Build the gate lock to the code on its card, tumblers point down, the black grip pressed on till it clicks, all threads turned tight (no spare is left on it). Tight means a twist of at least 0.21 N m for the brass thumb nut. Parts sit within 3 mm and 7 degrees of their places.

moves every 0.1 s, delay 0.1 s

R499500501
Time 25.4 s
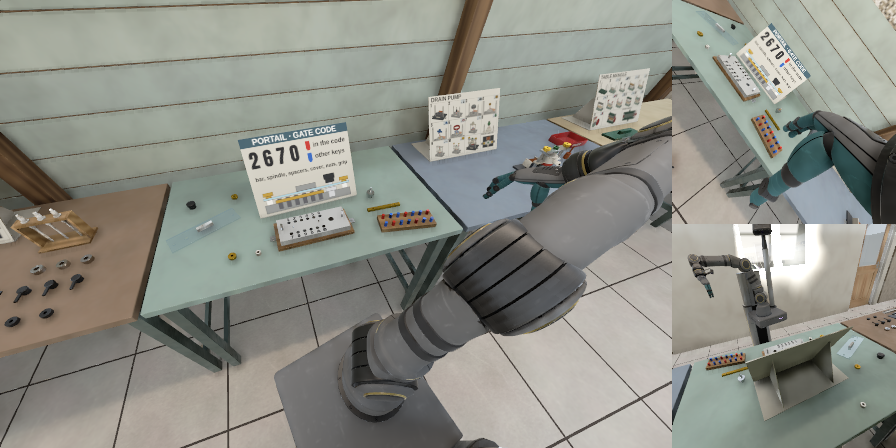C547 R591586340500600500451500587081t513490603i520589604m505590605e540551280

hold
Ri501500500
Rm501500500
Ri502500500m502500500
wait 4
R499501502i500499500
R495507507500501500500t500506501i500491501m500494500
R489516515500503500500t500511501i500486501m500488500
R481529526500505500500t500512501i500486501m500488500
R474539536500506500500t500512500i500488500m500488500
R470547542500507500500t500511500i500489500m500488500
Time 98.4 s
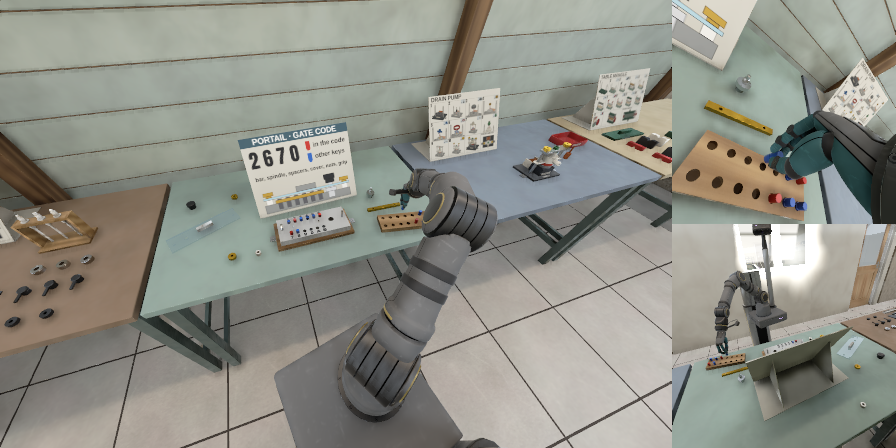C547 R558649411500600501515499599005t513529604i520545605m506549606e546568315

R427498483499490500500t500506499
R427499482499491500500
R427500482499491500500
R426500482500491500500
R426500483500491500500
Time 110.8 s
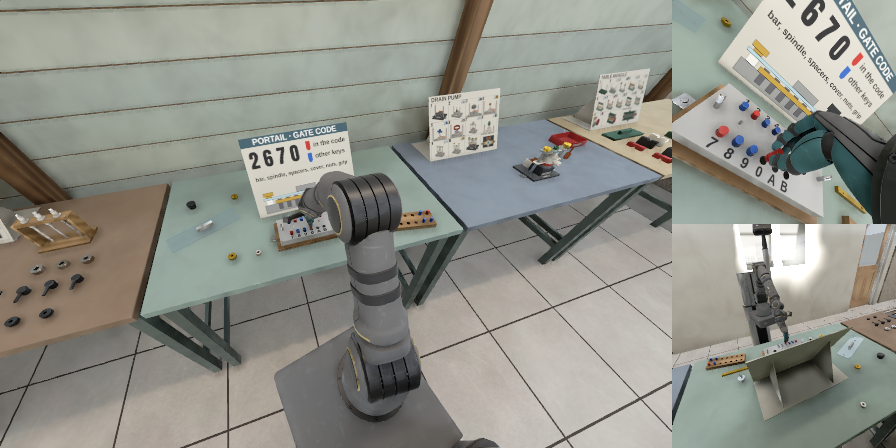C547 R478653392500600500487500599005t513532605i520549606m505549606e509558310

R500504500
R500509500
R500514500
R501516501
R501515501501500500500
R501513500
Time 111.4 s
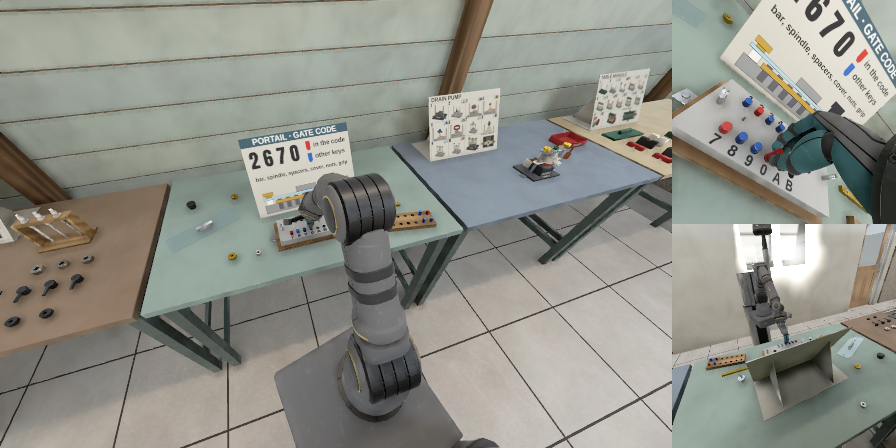C548 R478657392500600500487500599005t513532605i520549606m505549606e506560312

R500509500
R500504500
hold
hold
Rt499504499
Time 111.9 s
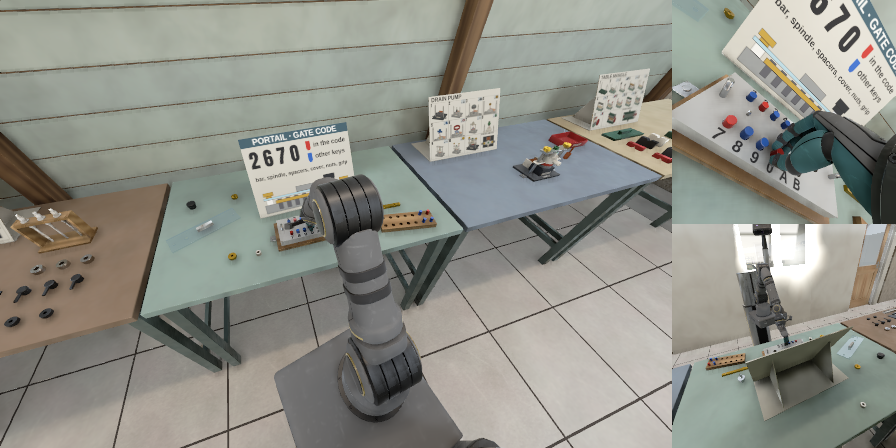C547 R478660392500600501487499599005t513532605i520549606m505549606e504561312

R500499501t500501500i500499500m500499500
Rt500499500i500501500m500501500
Rt500499500i500502500m500502500
Rt500498500i500502500m500502500
R501498500t500498500i500503500m500503500
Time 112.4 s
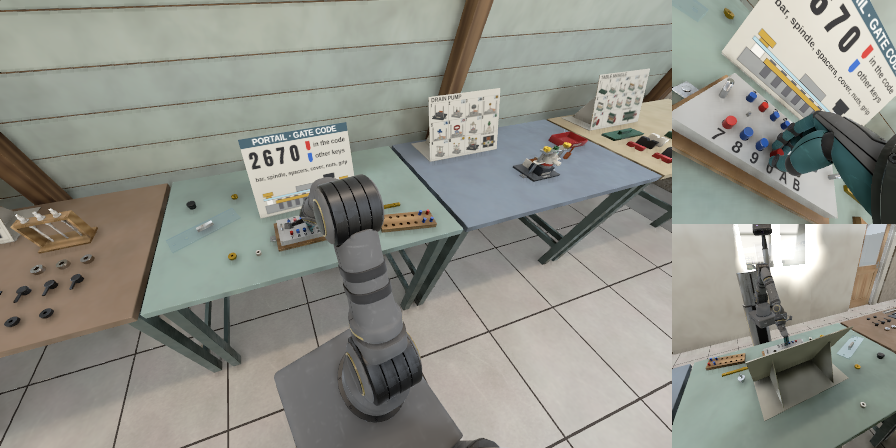C548 R478660392500600501487499599008t513530605i520551606m505551606e504561312

R501492500t500493500i500505500m500505500
R503486500t500491500i500507500m500507500
R515479503i500505500m500505500
R529477507
R547480511500503500500m500500499
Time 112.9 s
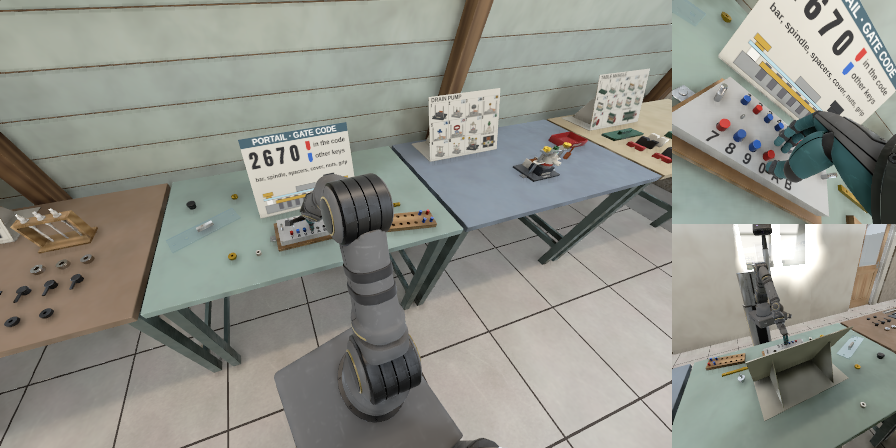C547 R481655393500600501487499599024t513521605i520558606m505558606e510558311

R560486514499506500500
R568492516499508500500
R572496516499508500500
R573499516500508500500
R573500516500507500500
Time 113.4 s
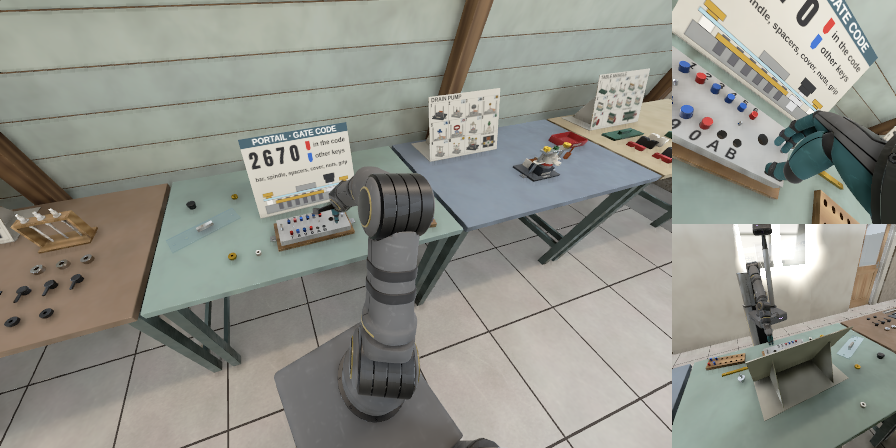C548 R506651399500600500496500600024t513521605i520558606m505557605e523558311

R572500517500507500500
R572500517500507500500
R573499517500507500500
R573499516500507500500e541516503
R573500516500507500500e540519503
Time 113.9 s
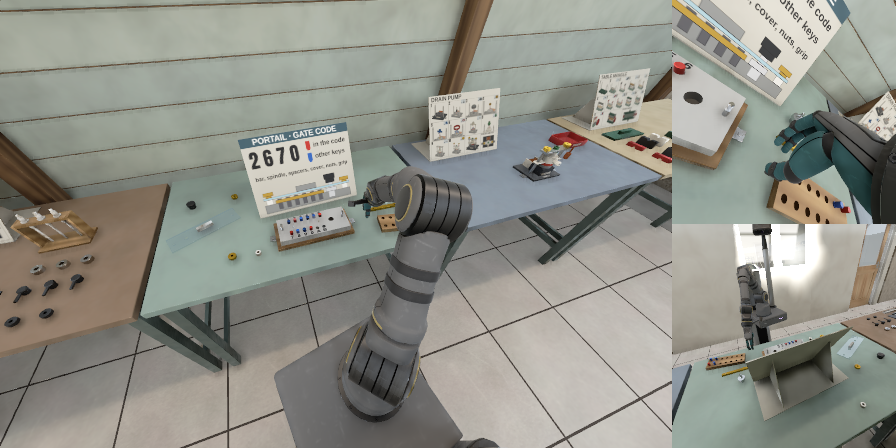C548 R534651405500600500505500600024t513521605i520558606m505557605e538562313

R572500516500507500500e539521503
R572500516500507499500e536524504
R572500517500507499500
R573502517500509499500
R571505516500509500500
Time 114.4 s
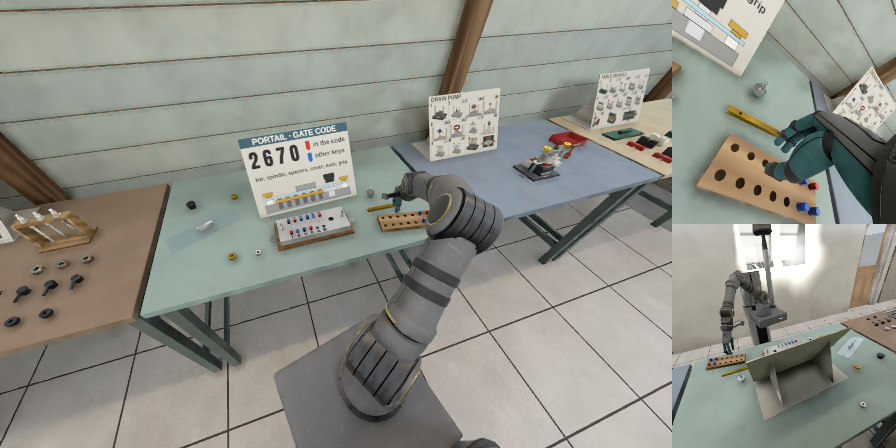C548 R562651411500600500515500599024t513521605i520558606m505557605e552572315

R565511514500508500500
R556517512
R540520509
R524520506
R510514502
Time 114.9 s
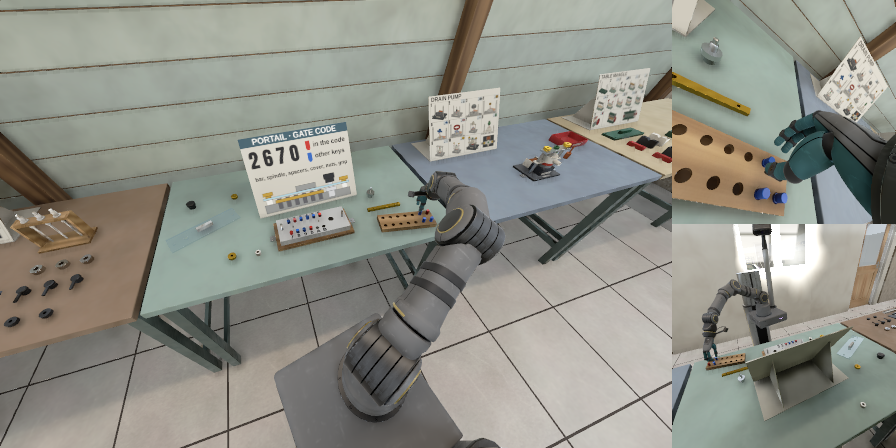C548 R582657416499600499522501598024t513521605i520558606m505557605e559584319

R503508501
hold
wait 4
R499499500
hold
hold
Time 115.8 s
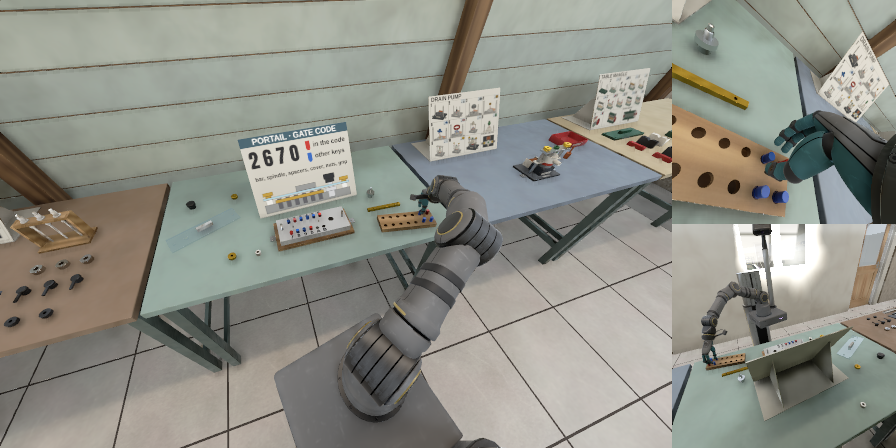C548 R583659416500600500522500598024t513521605i520558606m505557605e560585319

R499499500
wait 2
R499508500t500507499i500493499m500496500
R499515501501500500500
R499515500i500494500m500496501
Rt500504500i500495500m500496500
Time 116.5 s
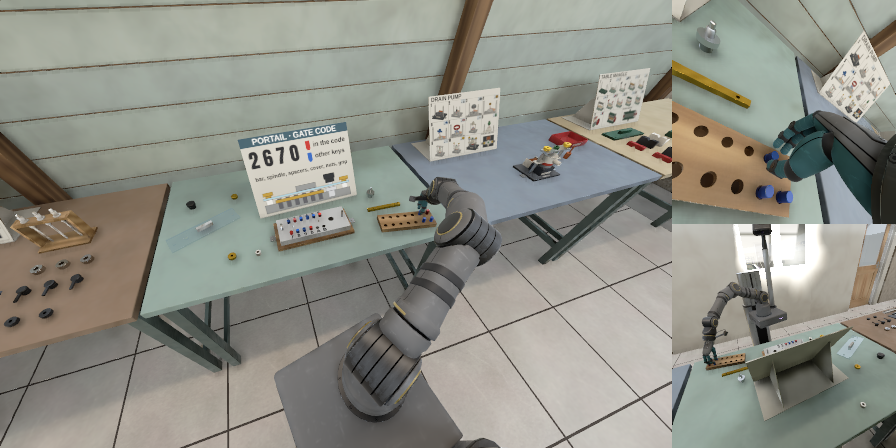C548 R583662416500600500522500598014t513526604i520552605m505554605e560587320

R500503500t500503500i500496500m500495500
R500501500t500503501i500495500m500494500
Rt500504500i500495500m500495500
R499499500t500501500i500495500
R500493500t500502499i499497500m500499499
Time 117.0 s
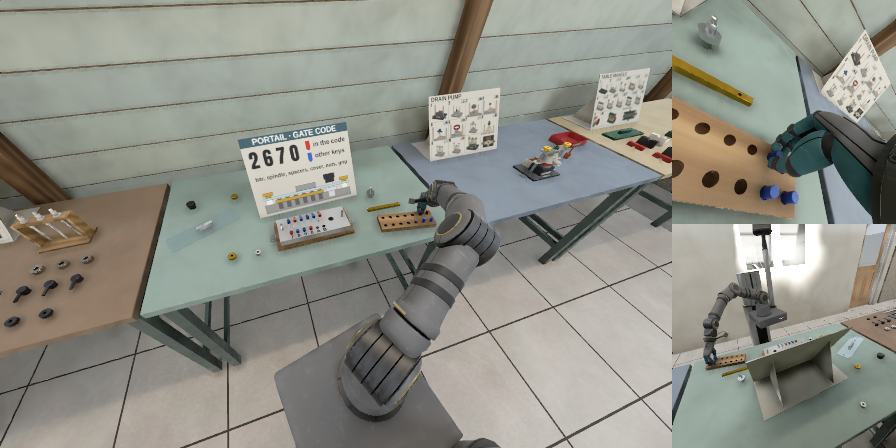C548 R583663416500600501522500598006t513529605i521546606m505548606e560587320

R498485500t500507498i499498499m500497498
R492471498t501508498
R481461496t501507498
R462461492500497500500t501505499
R444468488500494500500m500497499
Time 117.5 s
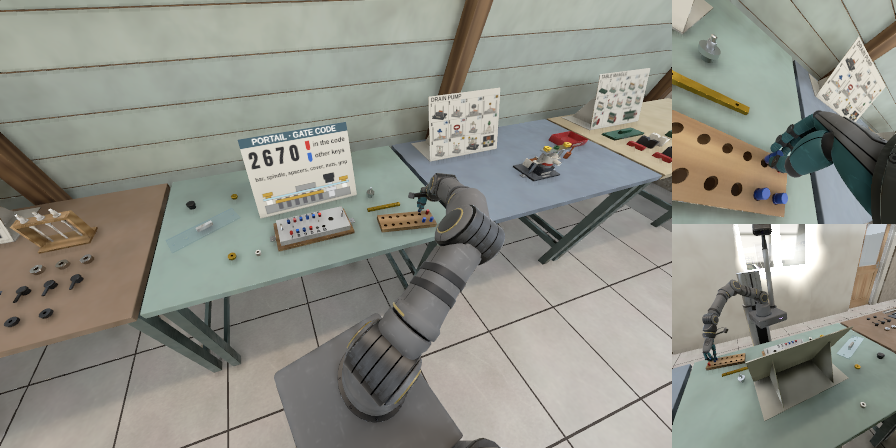C548 R579653415500600501521499598005t513530605i520546606m505548605e557580317

R431480485499492500500t500504499e476462486
R425489483499492500500t500505498e473466488
R423496483499492500500t500506498
R422499483499492500500
R422500483499492500500
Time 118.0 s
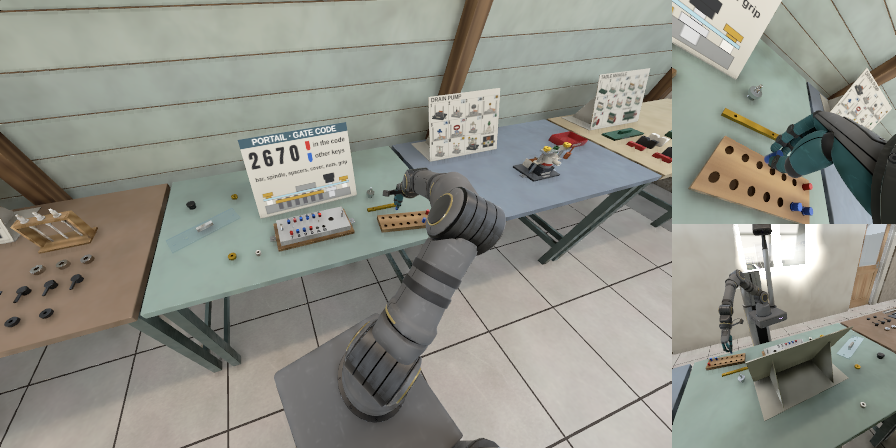C548 R551648409500600501511499599005t513530604i520546606m506549606e546566313

R422500483499492500500
R422500483500492500500
R422500483500492500500
R422500483500492501500
R422500482499492501500
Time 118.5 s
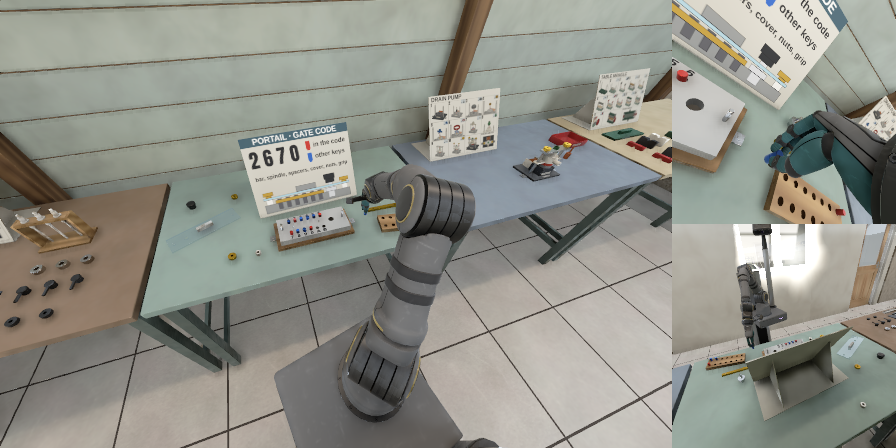C548 R521648403501600500500500600005t513530604i520546606m506549606e531559311

R423500482499492501500
R423501483500491500500
R427505484500492500500e471499500
R433509486500493500500e472502503
R450513489500495500500
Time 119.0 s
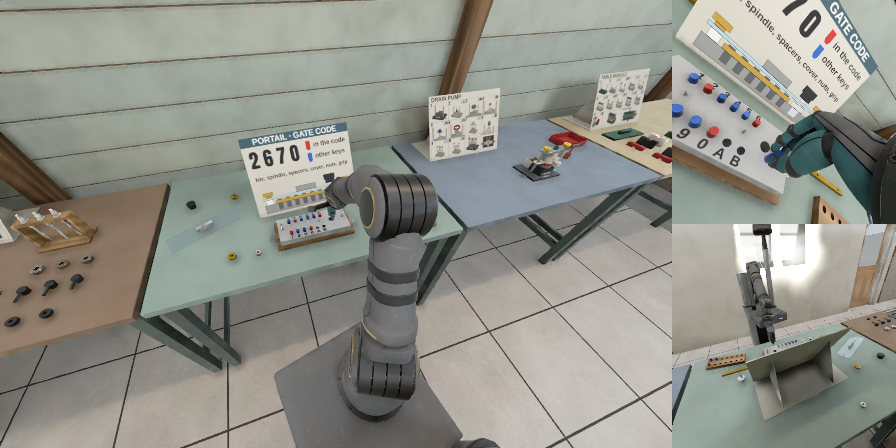C547 R492649396500600500490500599005t513530604i520546606m506549606e519557310

R467514493
R484511496
hold
hold
hold
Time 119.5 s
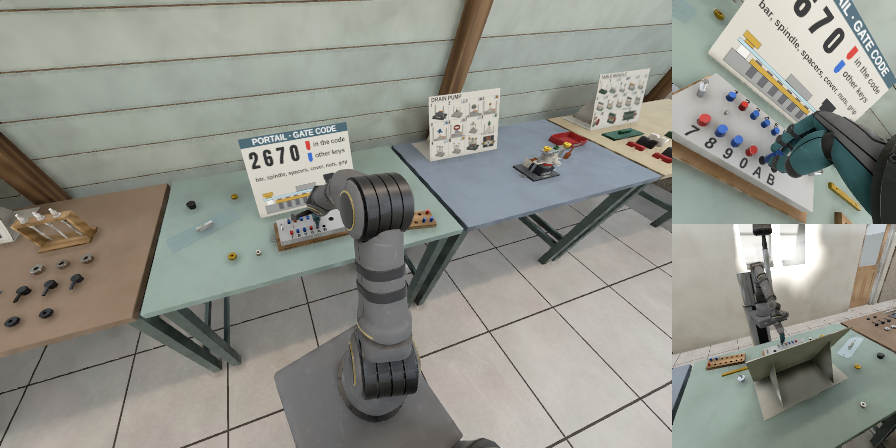C548 R483653394500600500487500599005t513530604i520546606m506549606e514558311

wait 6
R500504501501500501500
R500508502502500502500
R500514501
R500516501
R500516500
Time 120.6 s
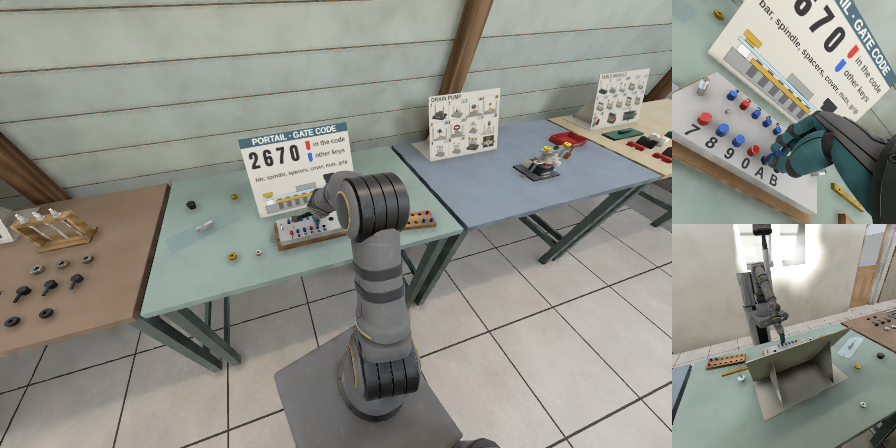C548 R483656395499600502487498599005t513530604i520546606m506549606e511559312

R500514500
hold
R500505500
hold
hold
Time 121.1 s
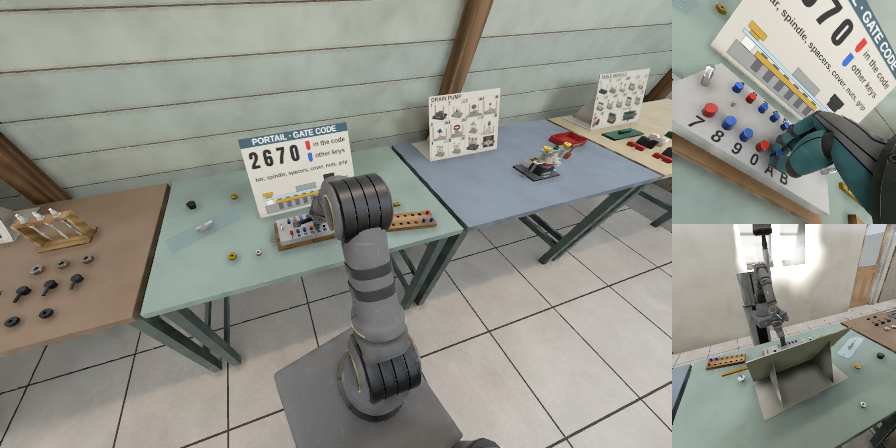C548 R483660394499600502487498599005t513530604i520546606m506549606e507561313

hold
R501500501t500504499
Rt500501500i500499500m500499500
R501499501t500499500i500501500m500501500
Rt500499500m500502500
Rt500498500i500502500m500502500
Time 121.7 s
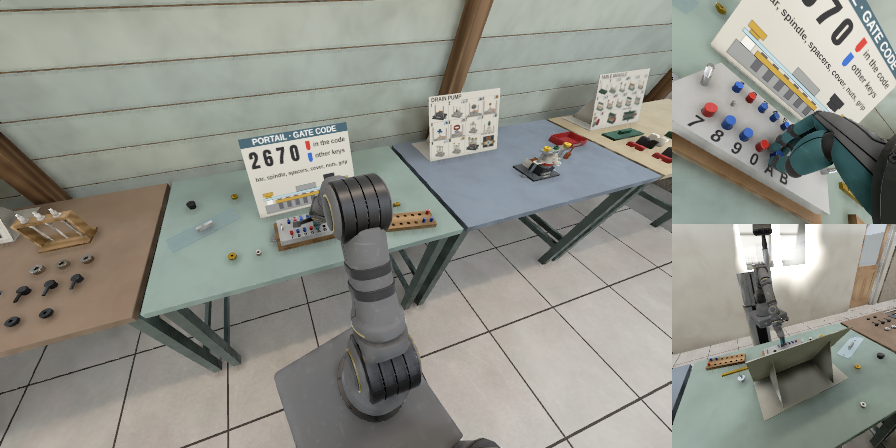C547 R483660395499600502487498599007t513529605i521547606m506549606e508561313

R500498500t500497500i500503500m500503500
R500492500t500494500i500508500m500505500
R503485501t500493500i500510500m500507500
R516479503
R534476505500501500500i499504500
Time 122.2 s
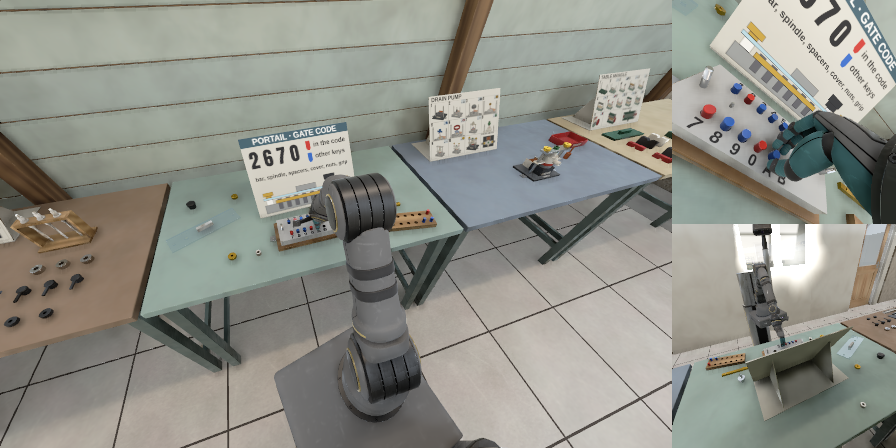C548 R484657395499600502487498599020t513523605i521555606m506556606e511559312

R553481506499505500500
R565486507499509500500
R572493508499511500500
R575497509499511500500
R577499509500511500500
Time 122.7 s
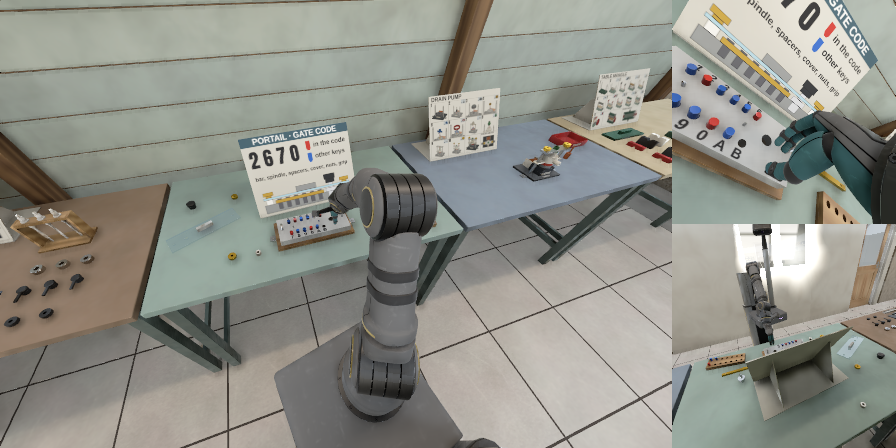C547 R505651397499600501496499600024t513521605i520558606m506558606e524557310

R578500509500510499500
R578499509500510499500
R577499509499510499500
R577499509499510500500e541513499
R576500509499509500500e541515499
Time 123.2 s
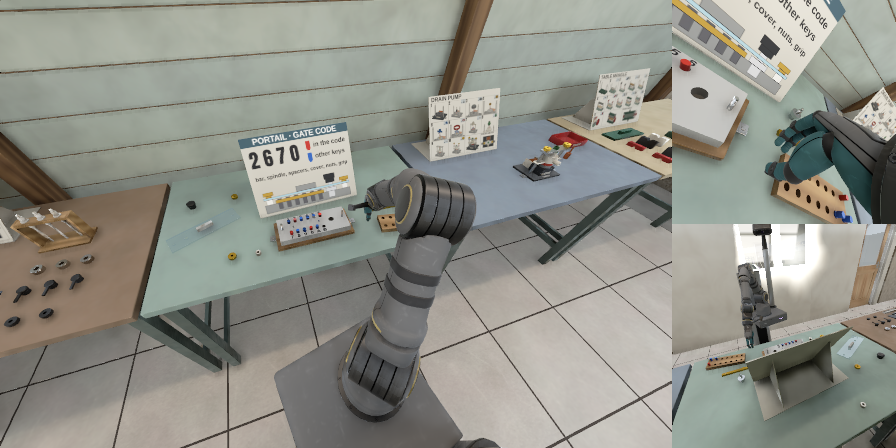C547 R535651401499600501509499600024t513521605i520558606m506558606e538560310

R577500509500509500500e540518499
R577500509500510499500e537519500
R577501509500511499500e533521502
R576504509500512499500
R570510508500510500500
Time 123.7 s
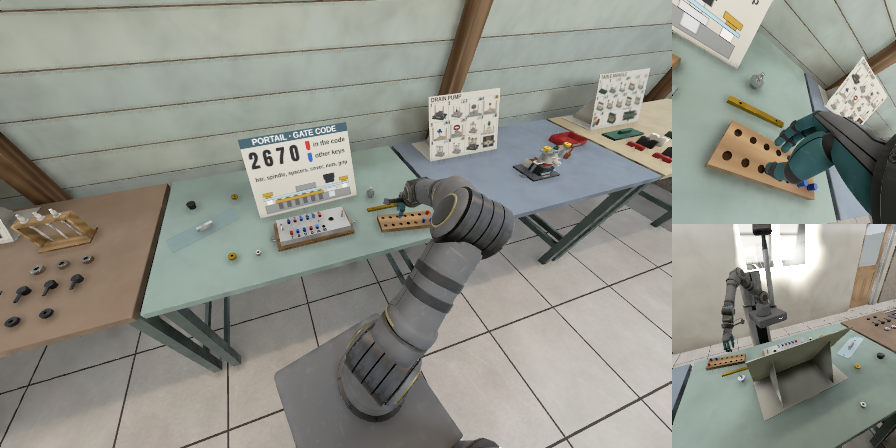C547 R564652404500600500522500597024t513521605i520558606m506558606e553568310

R561517507500507500500
R544521505
R526520503500502499500
R512514501
hold
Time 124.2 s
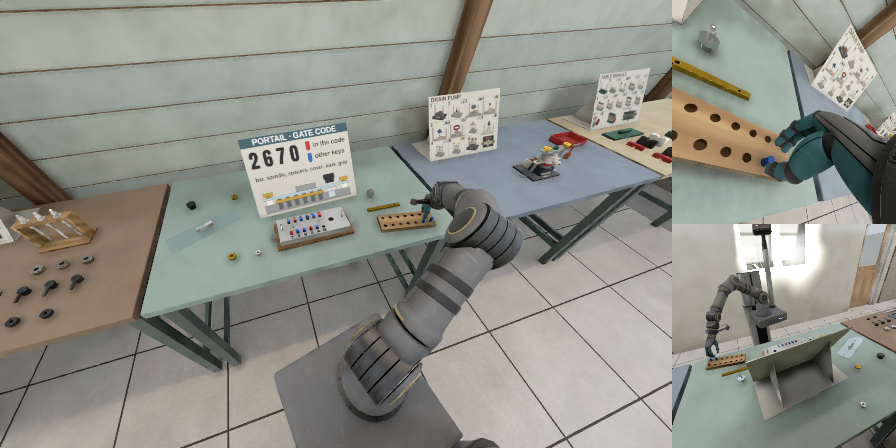C548 R584658406499600500530501595024t513521605i520558606m506558606e560577313

hold
R500501500
hold
hold
hold
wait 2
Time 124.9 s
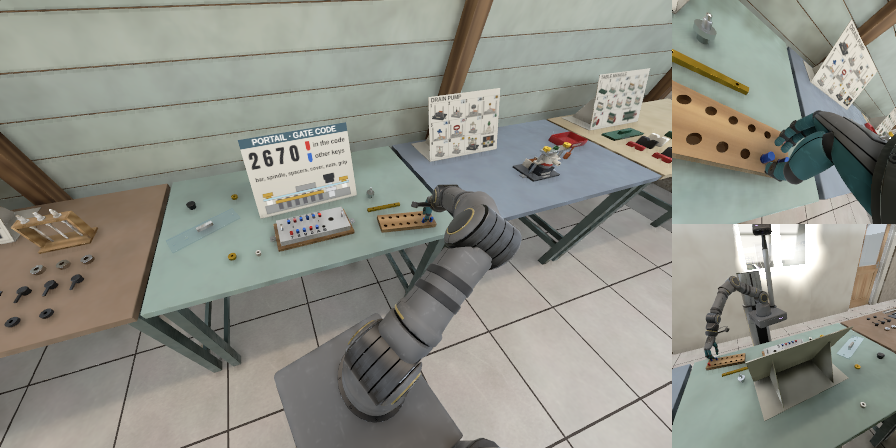C548 R585659406500600500530500595024t513521605i520558606m506558606e560577313

R499499500
hold
hold
R499500501
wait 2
R499508500t500506500i500494500m500494500
R499515500
R499515500t500506500i500494500m500494500
R499510501t500505500i500493500m500493500
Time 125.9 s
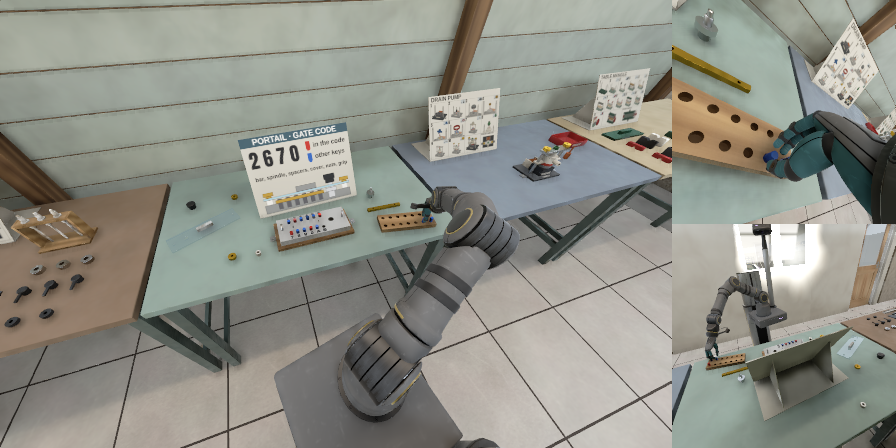C548 R584663406500600500530500595014t513526605i520552606m506553606e560579314

Rt500505500i500494500m500494500
Rt500505500i500493499m500493499
Rt500500499i500493499m500497499
R500499500t500505498i500497499m500497498
R500493500t501507497
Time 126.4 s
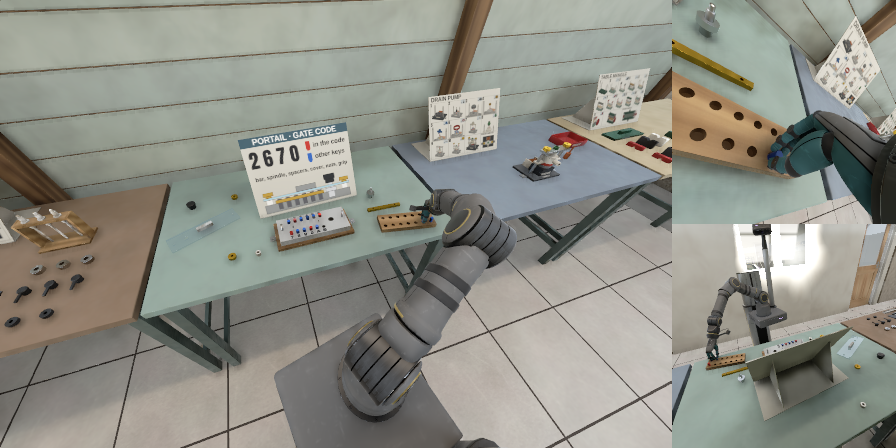C548 R584664406500600500530500595006t513528605i521546606m506547606e560579314

R498485500
R493473499t501506499
R484464498500499500500
R466462497500497500500i499497499
R448467495500495501500
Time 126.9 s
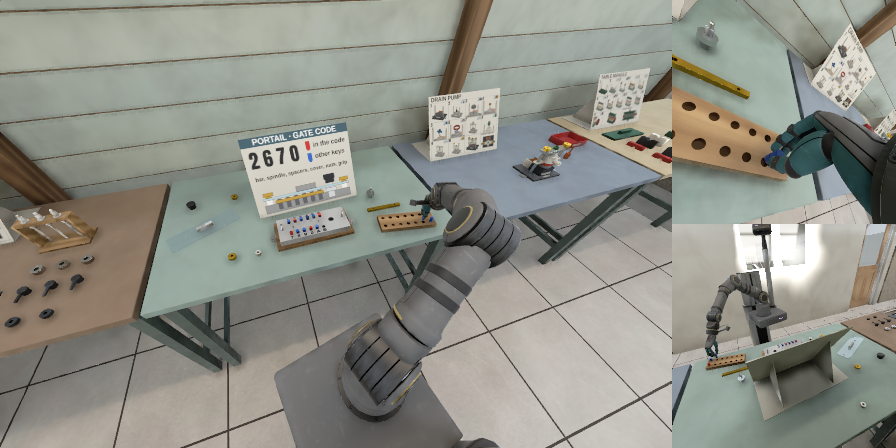C548 R581654406500600500530500596006t513529605i521547606m506548606e557573311

R435478494500493501500
R428488492500492500500m499497499
R425495492499491500500t500506498e470478495
R424498492499491500500
R424499492499492500500
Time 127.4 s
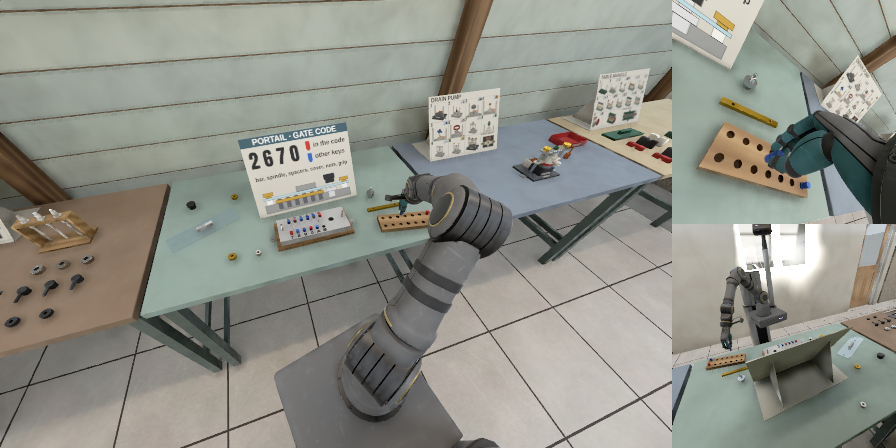C547 R554648403500600500520500598005t513530604i520547606m505547606e545563309

R425500492500492500500
R424500491500492500500
R424500491500492500500
R424500491500492500500
R425500492500492501500
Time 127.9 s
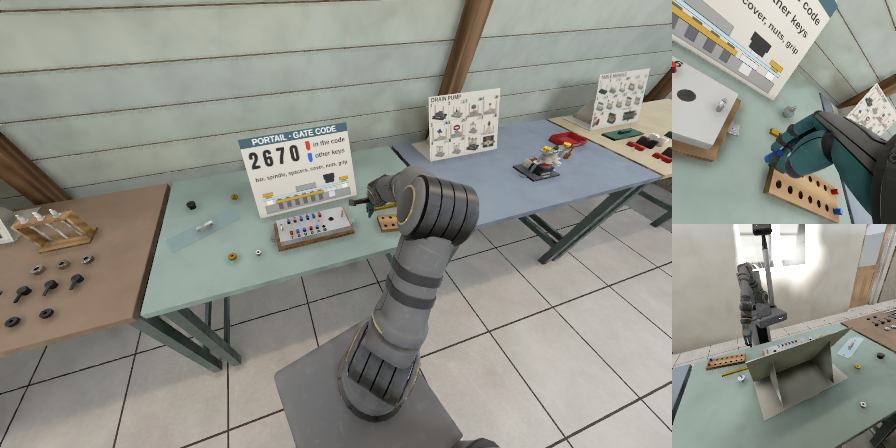C547 R525648400500600500509500600005t513530604i520547606m505547606e531558309

R425501492500491501500
R426502492499491501500e476500504
R430505492499491500500e477503506
R437509493500493500500e477505508
R453512495
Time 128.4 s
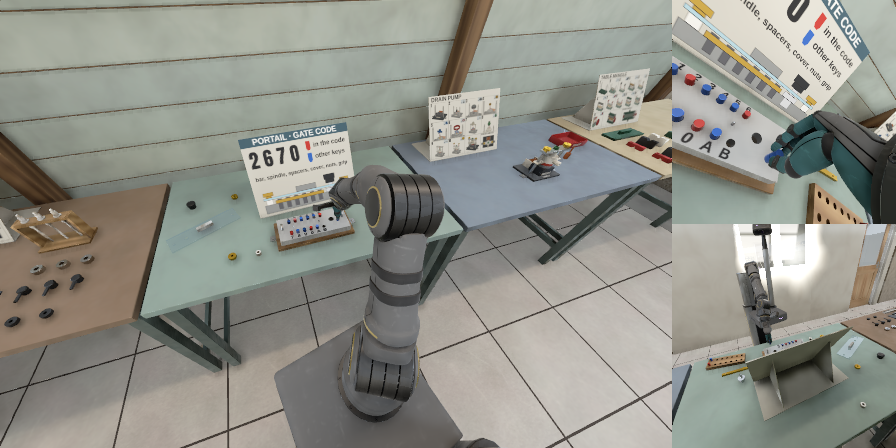C547 R497649397500600500498500600005t513530604i520547606m505547606e521557310

R469514497
R484510499500499500500
hold
R498502500t501505499i499496499
hold
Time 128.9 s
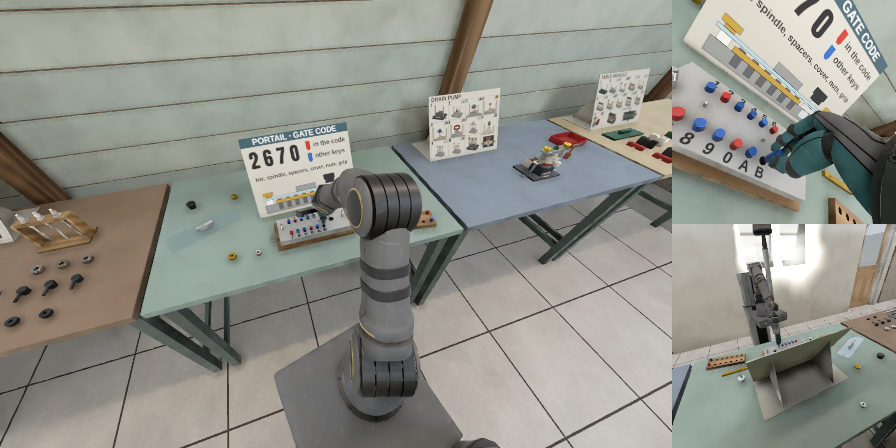C548 R489653396500600500496500600005t513530604i520547606m505547606e516559312

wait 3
R501500500
hold
R502500501
R501500501
hold
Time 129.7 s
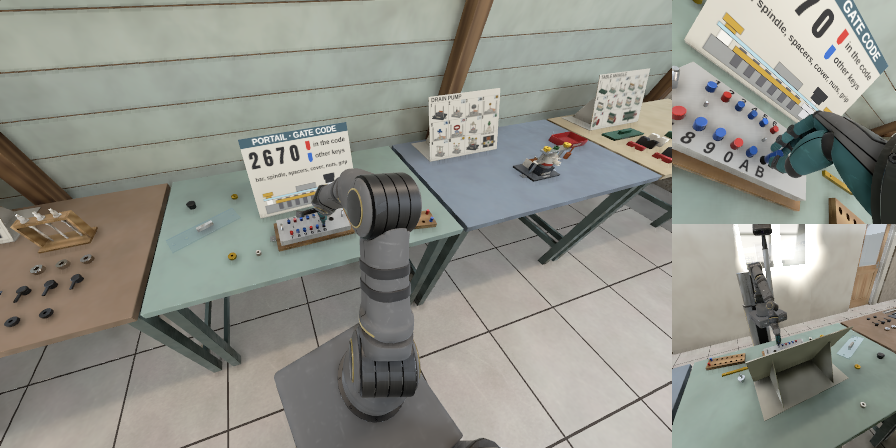C547 R489653396500600500496500600005t513529605i520547606m505547606e517559312

hold
R500503501501500501500
R500507501502500502500
R500512500
R500516500
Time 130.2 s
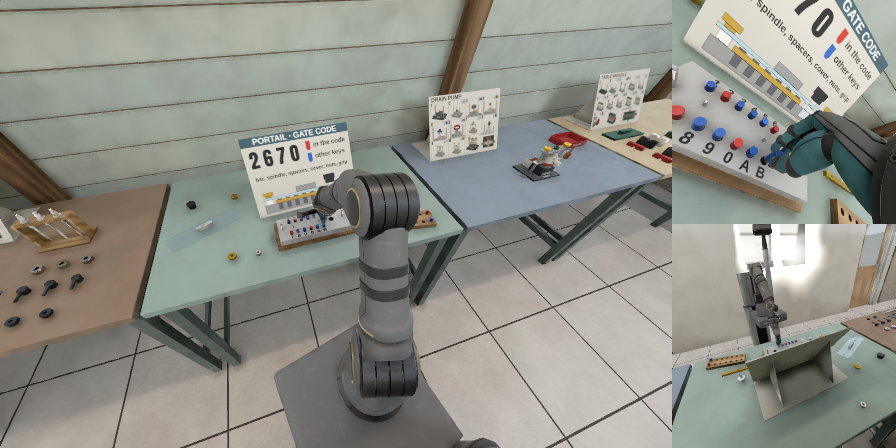C548 R489655396499600501496499600005t513529605i520547606m505547606e515559313

R500516500
R500514500
R500509500
hold
hold
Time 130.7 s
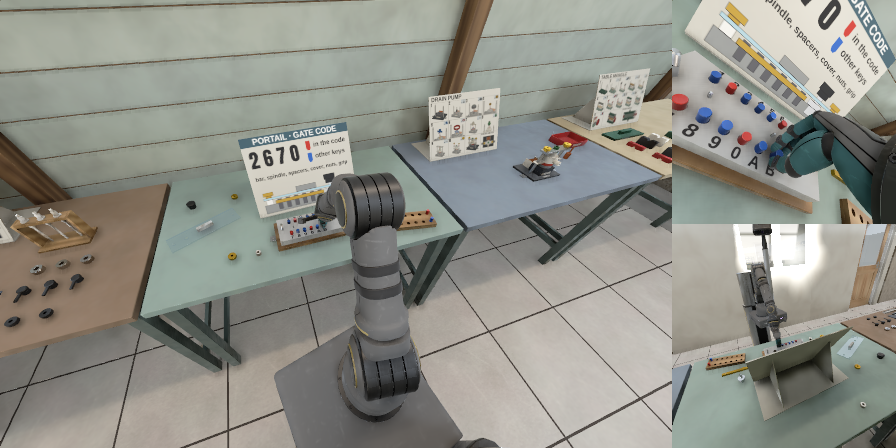C548 R489660396498600502496498600005t513529605i520547606m505547606e512561314

hold
hold
Rt501503499i499498499m500499499
Rt500499500i500499500m500499500
R500499501i500501500m500501500
Rt500498500i500502500m500502500
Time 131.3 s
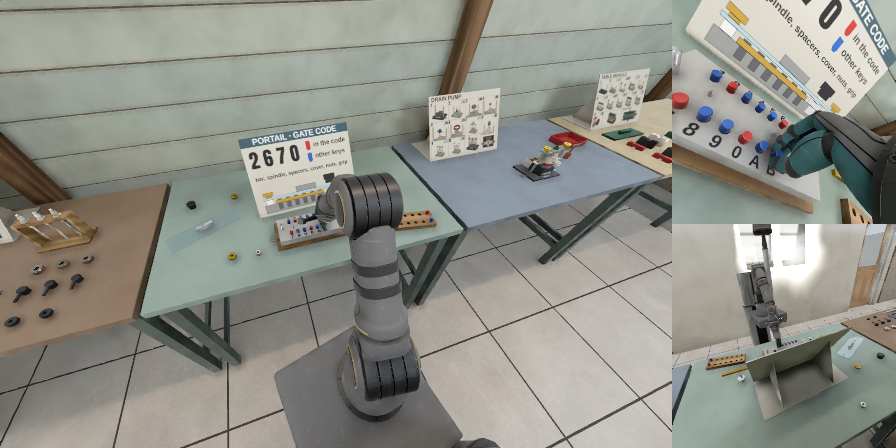C548 R489660396498600502496498600007t513528605i520547606m505548606e512561314

Rt500498500i500503500m500503500
R500498500t500497500i500503500m500504500
R501495500t500493500i500510500m500508500
R501490500t500493500i500510500m500509500
R501484500
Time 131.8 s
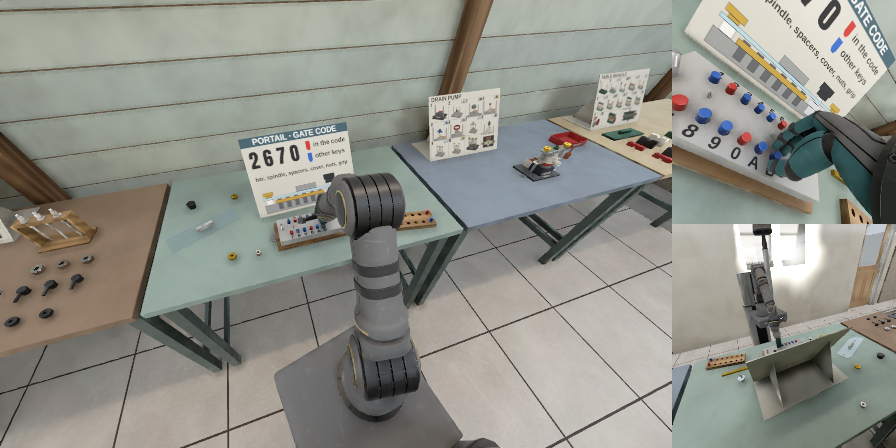C548 R489659396498600502496498600021t512522605i520556606m505555606e513560314

R500480500
R500480500
R500484500
R500489501
hold
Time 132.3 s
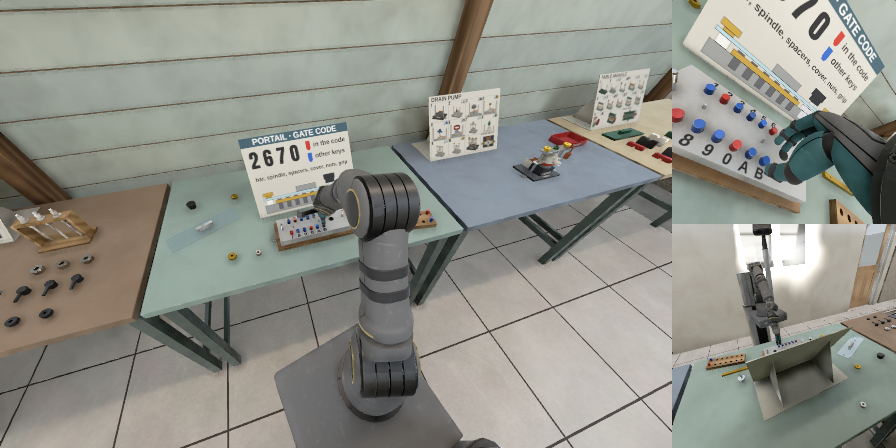C547 R489652396498600502496498600027t512520605i520559606m505559606e516558311

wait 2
R500500500
hold
B503503496
B513510483
B527519465
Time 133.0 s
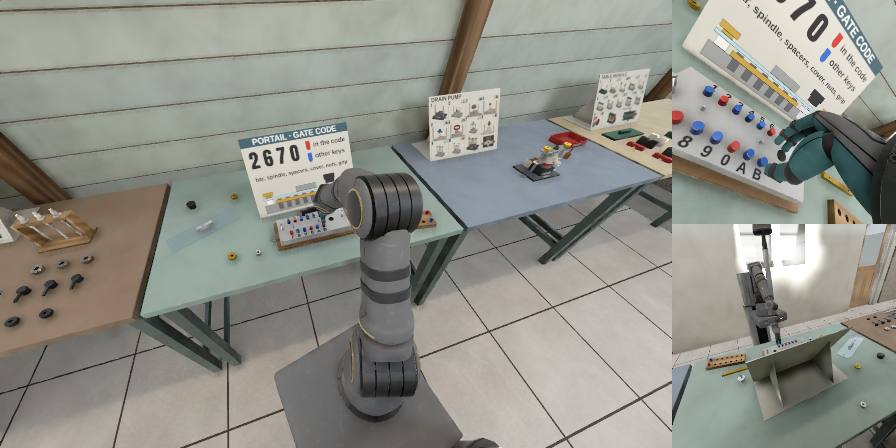C547 R489652396498600502496498600027t512520605i520559606m505559606e515558312

B539527451
B544530444
B543530445
B535524454
B522516471
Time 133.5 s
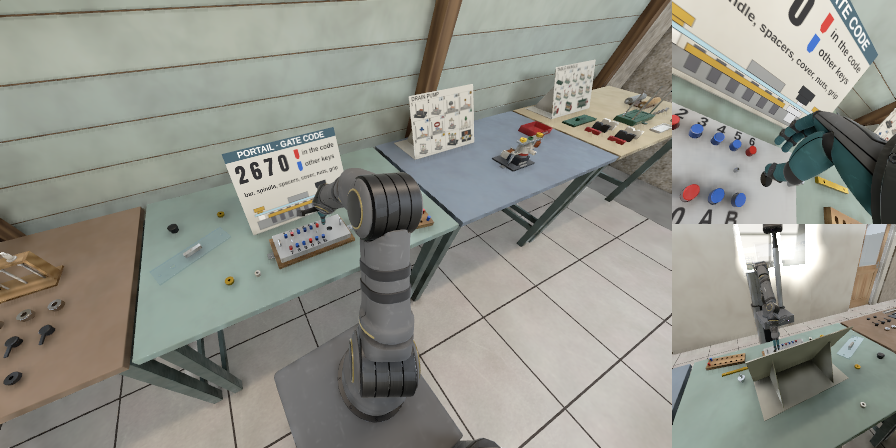C548 R489652396498600502496498600027t512520605i520559606m505559606e516558312

hold
hold
hold
hold
hold
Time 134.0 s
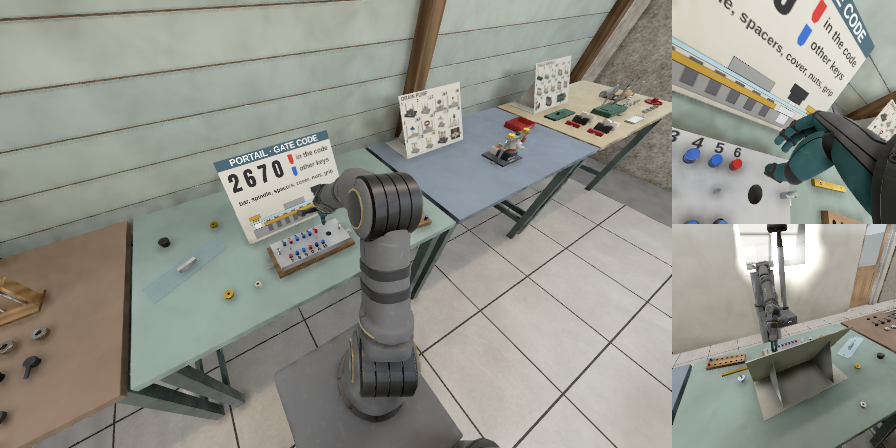C547 R489652396498600502496498600027t512520605i520559606m505559606e516558311

R509500505500499500500
R520501511500497500500
R534501519500495500500
R545502524500494500500
R553503529500493500500
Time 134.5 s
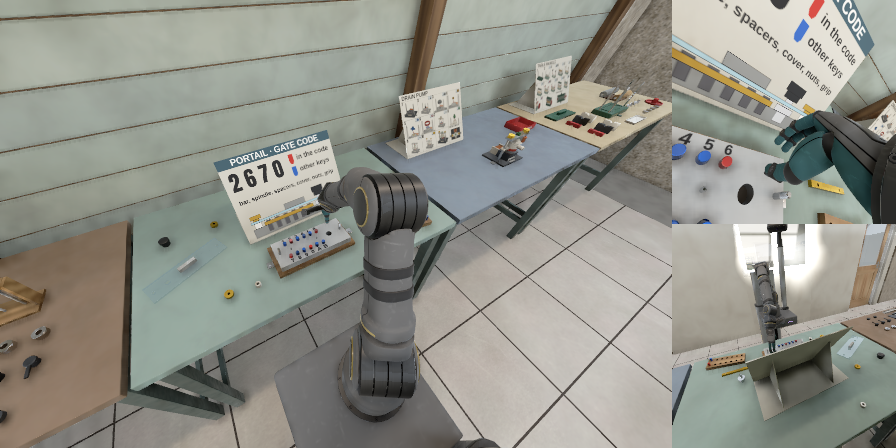C547 R495652400498600501492498600027t512520605i520559606m505559606e523560314

R558503531499492500500
R561503533499491500500
R563502533500490500500
R563502533500489500500
R563503533501488500500
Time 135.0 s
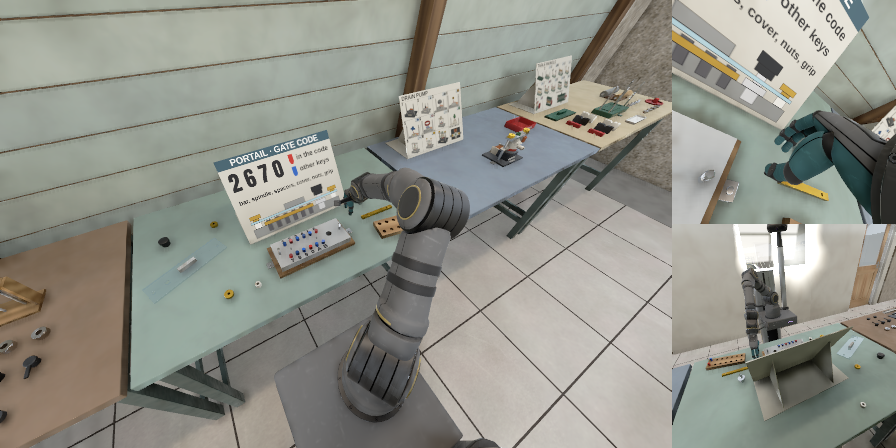C548 R517653412499600500481500598027t512520605i520560606m505559606e545572320

R560504531500485499500
R555506527500483499500e537558511
R541506519500481499500
R527507511500482499500
R514509505501487499500
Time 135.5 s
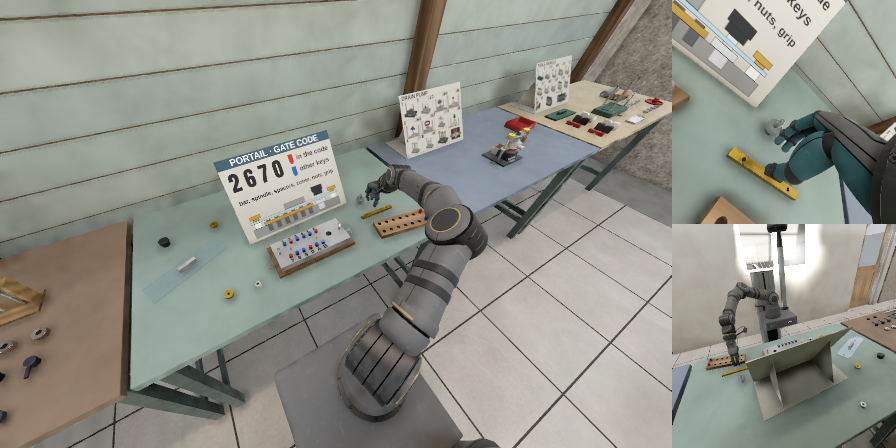C548 R538655422500600499461500592027t512520605i520560606m505559606e558592324

R507510502
R503508501
R501504501500499500500
hold
hold
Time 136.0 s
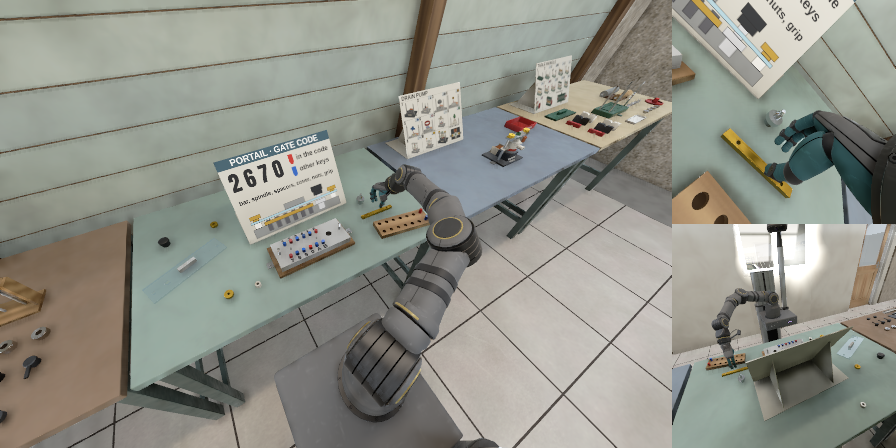C548 R541658423500600500453500588027t512520605i520560606m505559606e559596325

hold
R502507501500501500500
R503514501500502500500
R503523501
R502528501
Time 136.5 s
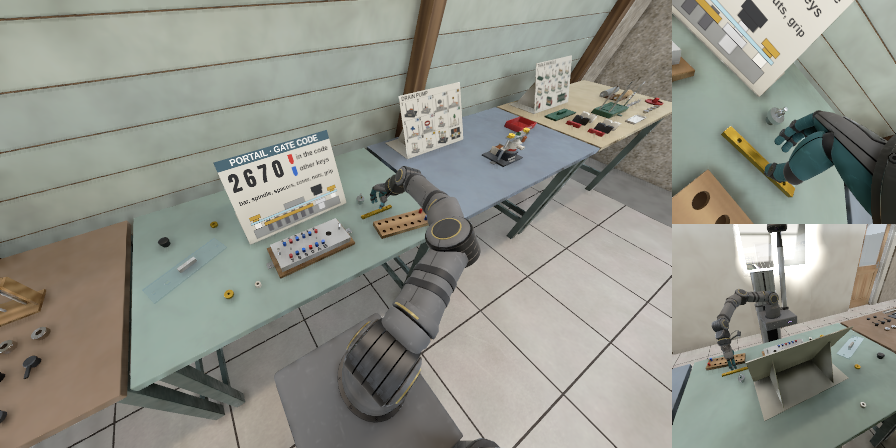C548 R542661423500600500454500589027t512520605i520560606m505559606e559597325

R501527501
R500523500
R500514500
hold
hold
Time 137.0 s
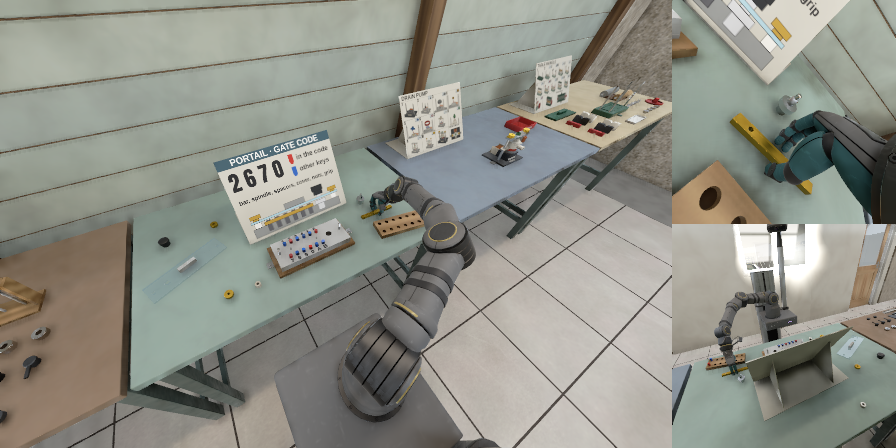C548 R542669423500600500454500589027t512520605i520560606m505559606e559601326

hold
Ri500500499
hold
Rt500507500i500493500m500494500
Rt500506500i500495500
Rt500506500i500495500m500494500
Rt500506500i500493500m500494500
Rt500505500m500494500
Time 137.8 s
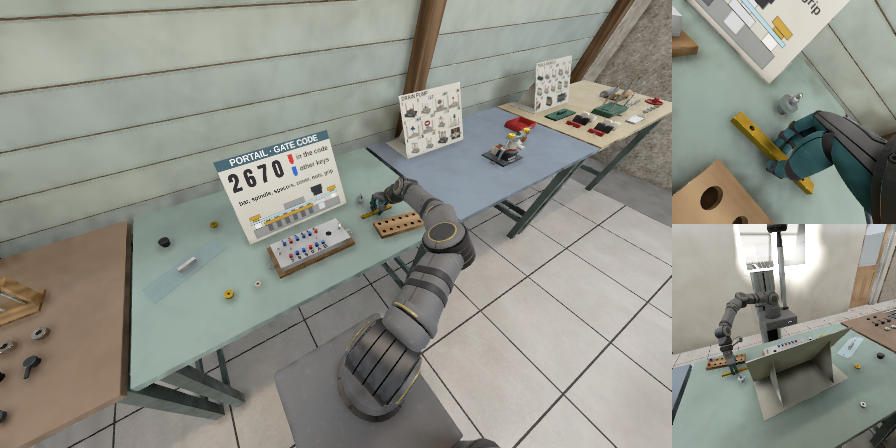C548 R542670423500600500454500589016t513525605i520554605m505553606e559601326

Rt500505500i500494500m500494500
Rt500504499i499497499m500498499
Rt501511496i498495498m500496497
Rt502517494i498493497m500493496
Rt502518493i498492497m500492496
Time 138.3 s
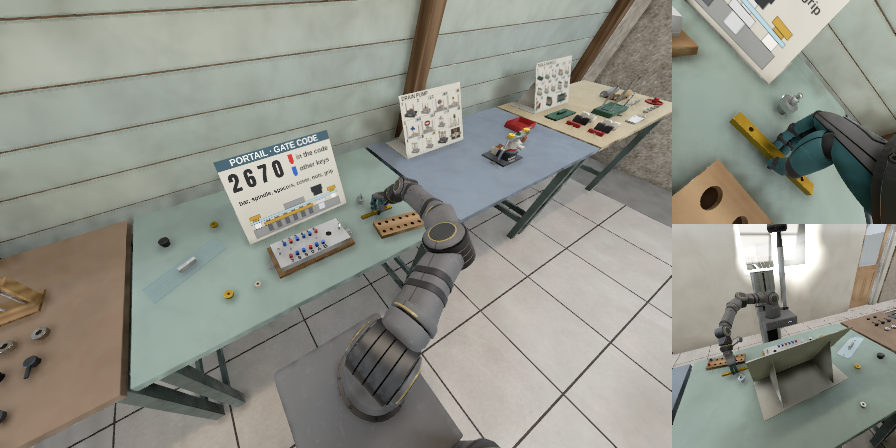C548 R542670423500600500454500589010t513528605i520550606m505550605e559601326

R499495500i499491497
R499486500m499491496
R494472499
R485456496
R470451491
